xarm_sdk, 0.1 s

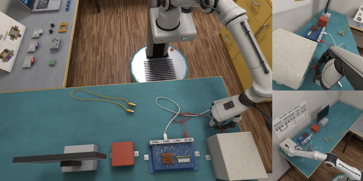R 820 153 45, 30 21 -93, -5 -97 -24, 0, tips 24 54 155, 26 78 157, 9 64 89, -14 61 80, -31 60 72. Base. Camera 961 -253 841, -44 -1 -90, 7 100 -4
arm.set_servo_cartesian([819.9, 153.4, 44.9, -165.4, -16.2, -7.3])
arm.set_gripper_position(0)
arm.move_thumb(24.4, 53.7, 154.8)
arm.move_index(26.3, 78.1, 157.1)
arm.move_middle(9.3, 64.3, 89.4)
arm.move_ring(-14.0, 60.9, 79.6)
arm.move_little(-31.2, 59.7, 72.0)
base.move(0.0, 0.0, 0.0)

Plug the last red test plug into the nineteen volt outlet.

arm.set_servo_cartesian([824.4, 153.3, 44.8, -165.3, -16.5, -7.2])
arm.move_thumb(28.8, 71.8, 144.8)
arm.move_index(29.5, 61.2, 147.0)
arm.move_middle(9.3, 64.4, 89.3)
arm.move_ring(-14.2, 61.1, 79.4)
arm.move_little(-30.7, 59.7, 71.9)
